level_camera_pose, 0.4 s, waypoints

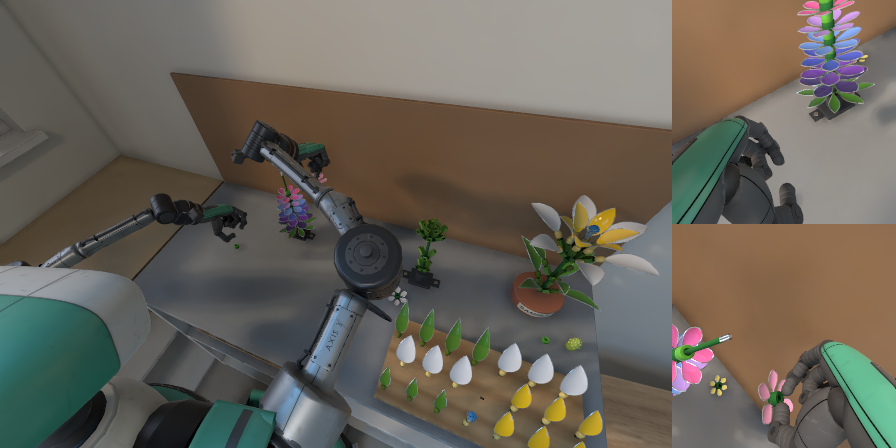R -96 519 584, 36 93 -10, 28 0 96, 3, tips 18 34 106, 18 58 109, 7 45 65, -10 42 58, -22 41 53. L -363 689 561, 28 95 -16, -50 -1 -87, 11, tips 18 -29 106, 18 -66 108, 6 -43 74, -10 -40 66, -21 -39 59. Base. Camera 761, -7 76 64, 100 10 0
R476630396536593490528500596003t500500500i500500500m500500500r500500500l500500500 L409672390528595484450499413011t500500500i500500500m500500500r500500500l500500500 B500500500

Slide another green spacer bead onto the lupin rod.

R454621402536593494518499598000t500503498i501496497m500500499 L401682386528595485455499411011m500500499
